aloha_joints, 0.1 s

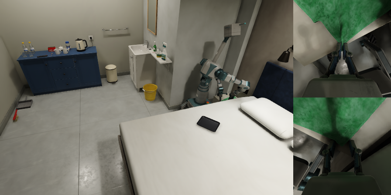R joints 91 23 -141 92 54 -35 58, 417 -167 353, 5 2 -100, 63 -78 1, 42. L joints 75 12 -122 90 36 -55 79, 381 0 354, 18 -10 -98, -49 -87 -1, 4. Torso joints 133. Base. Camera -1383 -1871 1956, 22 80 -57, 97 -26 0
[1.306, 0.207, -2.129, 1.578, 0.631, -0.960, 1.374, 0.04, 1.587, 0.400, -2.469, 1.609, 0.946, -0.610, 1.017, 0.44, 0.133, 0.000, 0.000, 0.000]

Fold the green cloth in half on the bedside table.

[1.305, 0.207, -2.129, 1.575, 0.630, -0.956, 1.373, 0.06, 1.578, 0.423, -2.453, 1.609, 0.941, -0.615, 0.977, 0.29, 0.132, 0.000, 0.000, 0.000]
